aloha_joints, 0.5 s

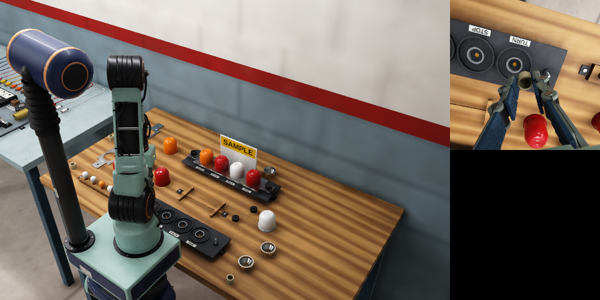R joints -26 13 17 137 -7 30 19, 264 215 111, 0 1 -100, -49 87 1, 23. Torso joints 438. Base. Camera -559 -759 1190, 65 48 -59, 59 -81 -1
[-0.459, 0.230, 0.294, 2.397, -0.115, 0.521, 0.328, 0.17, 0.438, 0.000, 0.000, 0.000]

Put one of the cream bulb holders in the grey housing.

[-0.454, 0.279, 0.257, 2.468, -0.164, 0.409, 0.334, 0.14, 0.438, 0.000, 0.000, 0.000]
